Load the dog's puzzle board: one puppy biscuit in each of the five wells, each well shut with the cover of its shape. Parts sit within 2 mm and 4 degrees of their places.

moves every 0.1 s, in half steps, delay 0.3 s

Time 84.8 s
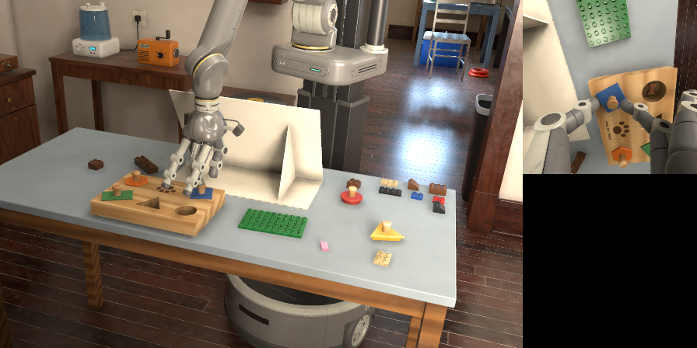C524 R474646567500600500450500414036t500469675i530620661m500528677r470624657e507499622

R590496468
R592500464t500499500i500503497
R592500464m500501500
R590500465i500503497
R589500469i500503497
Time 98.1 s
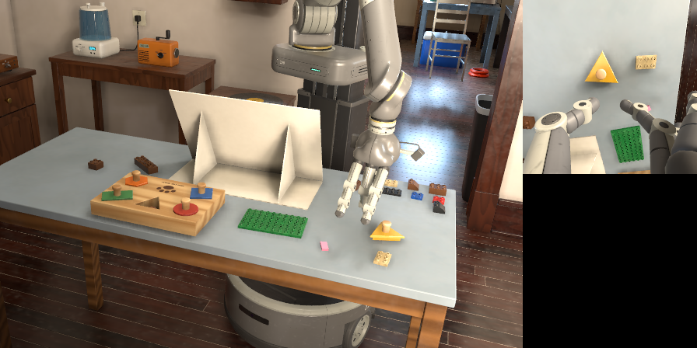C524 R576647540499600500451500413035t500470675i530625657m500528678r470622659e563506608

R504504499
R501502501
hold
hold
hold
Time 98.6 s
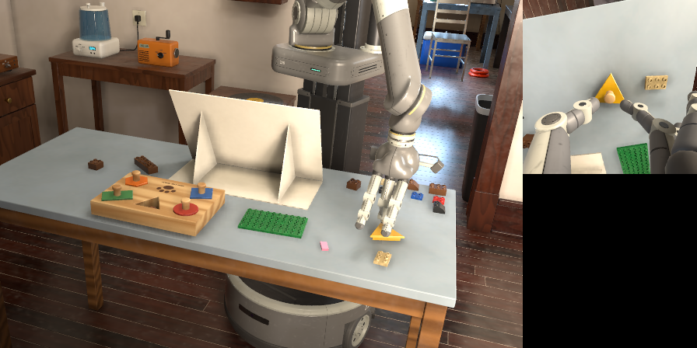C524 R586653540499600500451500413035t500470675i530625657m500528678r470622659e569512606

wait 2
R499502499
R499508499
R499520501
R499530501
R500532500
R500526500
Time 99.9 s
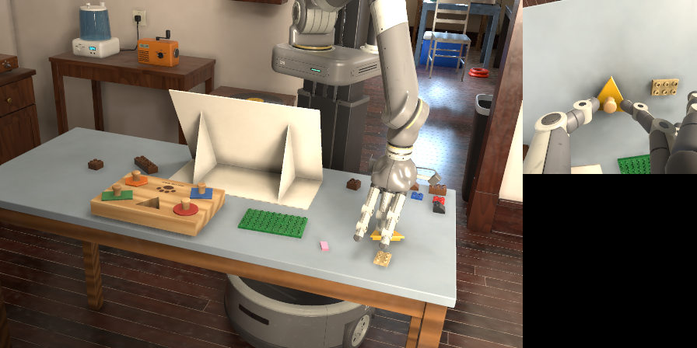C524 R586661540500600500451500413035t500470675i530625657m500528678r470622659e569517603

Rt500504500m500496500r500503498
hold
Rt500504500m500496500
Rt500504500m500496500
Rt500504500m500496500
Rt500504500m500496500
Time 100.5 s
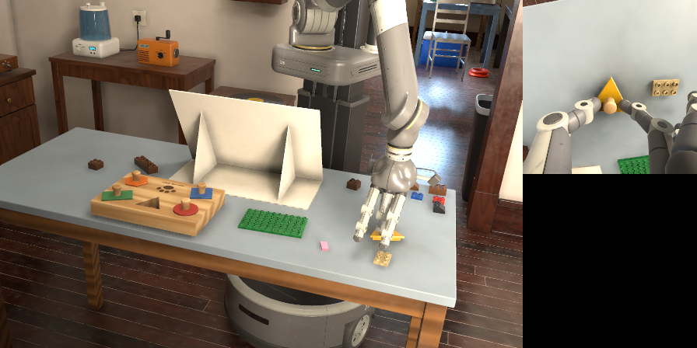C524 R586661540500600500451500413029t500473675i530625657m500525678r470624658e569517603

Rt500499500m500496500
Rm500495500
Rm500495500
Rm500495500
Rt500501500i500499501m500498499
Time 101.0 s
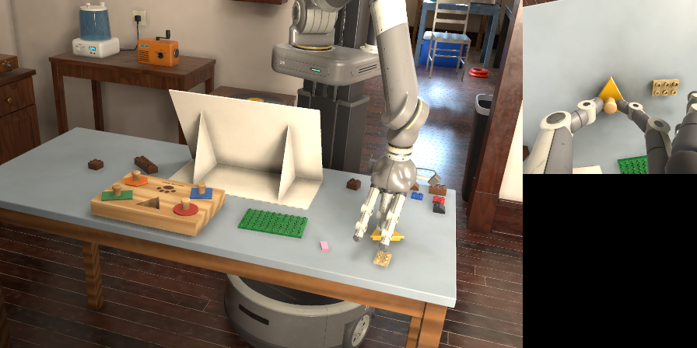C524 R586661540500600500451500413020t500476675i530625657m500519678r470625657e569517603

Rt500504499i500494505m500495498r500494505
R496496501i500493506m500496498r500493506
R489490500t500504499i500492506r500492506
R473472502500502500500t500504499i500492506m500496498r500492506
R448450505500504500500i500492506r500492506
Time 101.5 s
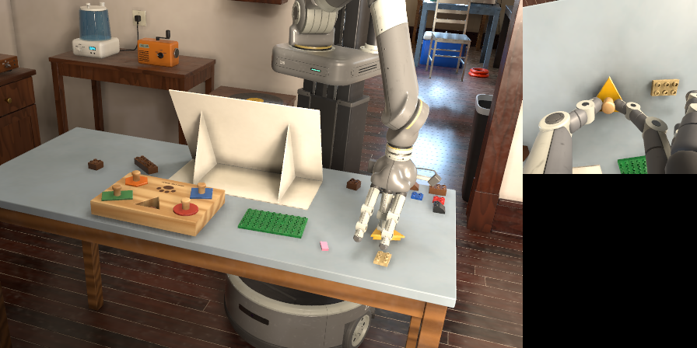C524 R586661540500600500451500413018t500475675i530621660m500516678r470622659e569517603

R429436506500504500500i500493505r500493505
R419432508501506499500i500493505r500493505
R412442507501506499500
R404456507500506500500
R398474510501506501500
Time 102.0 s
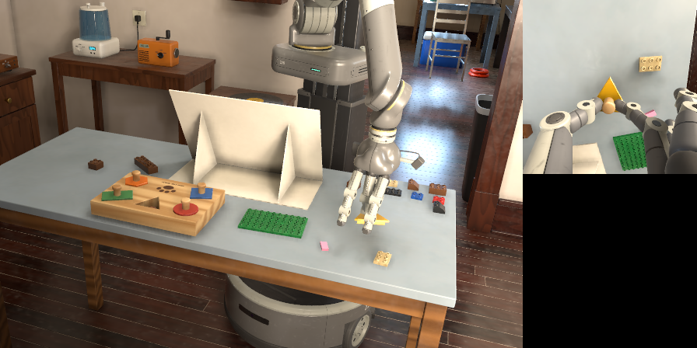C524 R573649541500600500449500414017t500476675i530610668m500516677r470610668e563509606

R395488510501506501500
R394498508500508500500
R395500507500508500500
R395500510501506501500
R395500510501506501500
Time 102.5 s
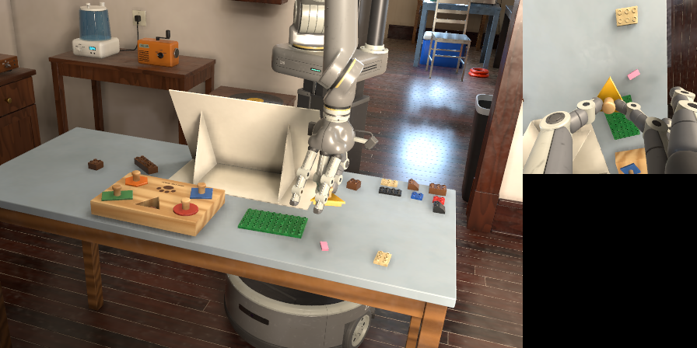C524 R548641543500600500444500417017t500476675i530606671m500516677r470606671e548500611

R397500508500506500500
R394500508500508500500
R394500508500508500500
R397500508500506500500
R395498510500506500500
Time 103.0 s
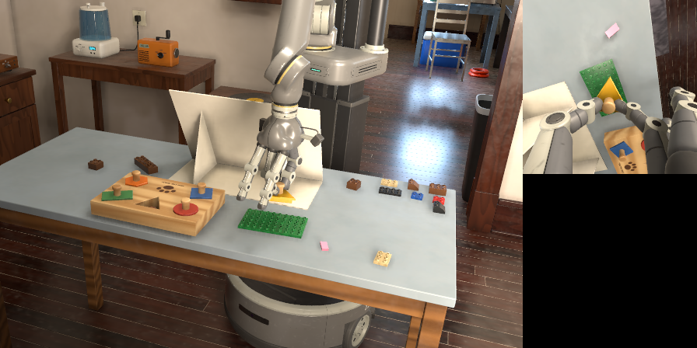C524 R516641546500600500438500421017t500476675i530606671m500516677r470606671e533500612

R395500510499506501500
R395500510499508501500
R397500508500508500500
R394500508500506500500
R394500508499506501500
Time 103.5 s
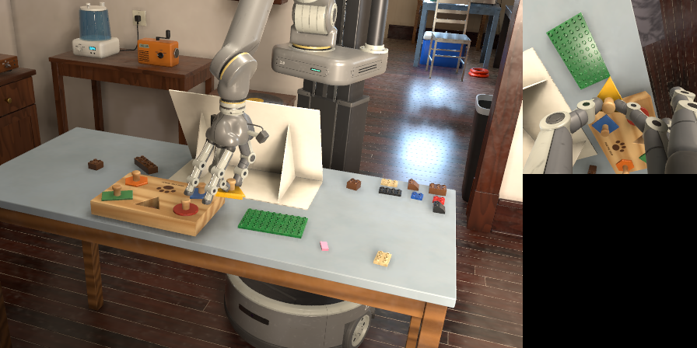C524 R490641548500600500434500425017t500476675i530606671m500516677r470606671e518503613

R395500510499506501500
R398502510500506500500
R404516507500506500500
R415532507499506501500
R438534506499504501500
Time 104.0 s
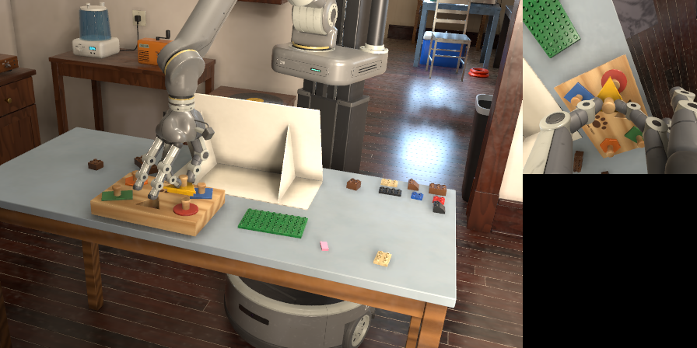C524 R461641550500600500429500429017t500476675i530606671m500516677r470606671e503510615

R466526503
R486514500499502501500
hold
R500500500
R500500500
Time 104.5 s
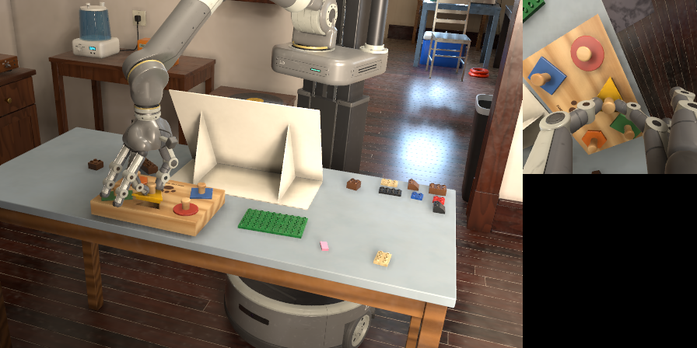C524 R441648552501600500426500432017t500476675i530606671m500516677r470606671e493523615

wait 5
R500502500
R500506500501502499500
R500514500
R500520500
R500520500
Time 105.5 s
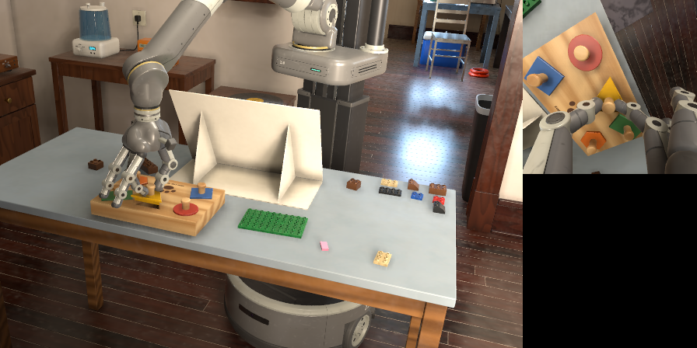C524 R440649552500600500426500433017t500476675i530606671m500516677r470606671e492523615

R500516500i500500499m500496499
R500510500
R500504500i500499500
hold
hold
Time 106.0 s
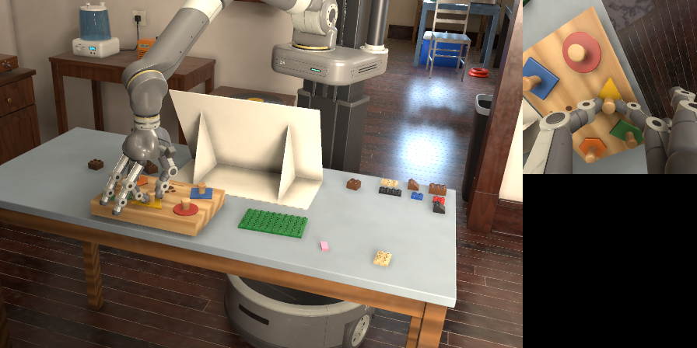C524 R440654552501600500425501434017t500476675i530605671m500516677r470606671e491527614

R500500500t500502500m500498500
Rt500500501i500501500m500499500
Rt500498500m500502500
Rt500497500m500503500
R500500500t500495500m500504500
Rt500493500i500505497m500510500r500505497
Rt500492500i500511492r500511492
Ri500514490m500507500r500513490
R500498500t500494500i500512491m500509500r500512491
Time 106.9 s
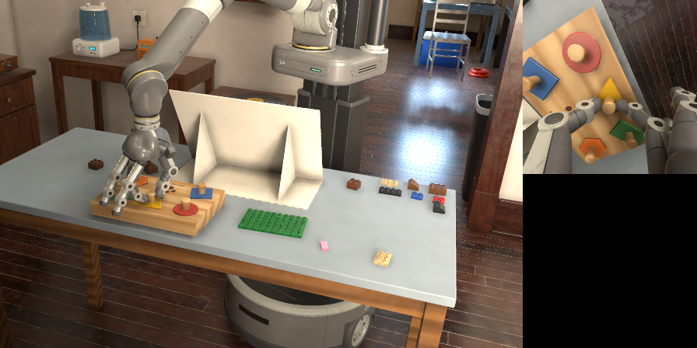C524 R440653552501600500425500434024t500473675i530606671m500520678r470606671e491527614

R500494500t500487500i500508494m500515500r500508493
R500484500t500480500i500504496m500520500
R501466501t500475500i500502498m500523500r500501499
R501448501t500477500i500502498m500522500r500503497
R500434500t500486500i500505496r500503497
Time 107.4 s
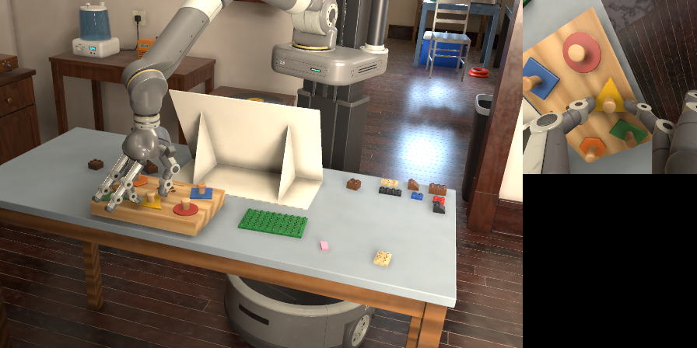C524 R440653552500600500425500434054t500460676i530623658m500537678r470622659e492527614

R500426500r500505496
R499424501i500502498
R499426501r500505496
R499434499r500504496
R501448499r500502498
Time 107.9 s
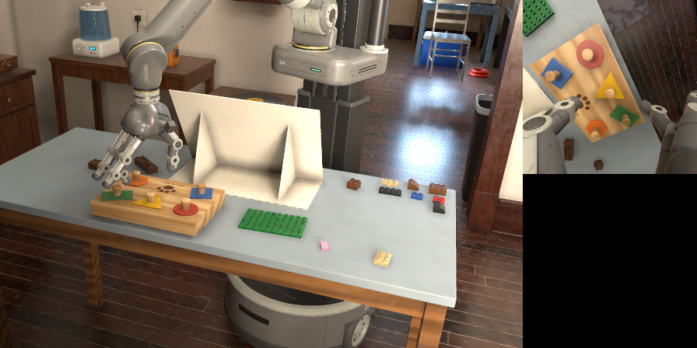C524 R440636552500600500425500434102t500436676i530625657m500562678r470621661e494517617

R500470500
R500486500
R500496500
hold
hold
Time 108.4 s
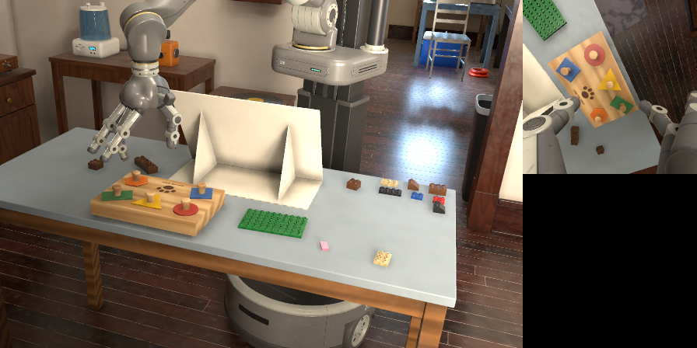C524 R440622552500600500425500434103t500436676i530625657m500562678r470625657e497509620

hold
hold
hold
hold
hold
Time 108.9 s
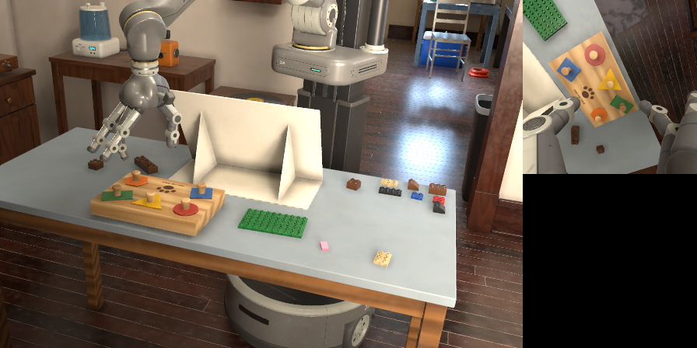C524 R440622552500600500425500434103t500436676i530625657m500562678r470625657e497509620

hold
hold
hold
hold
hold
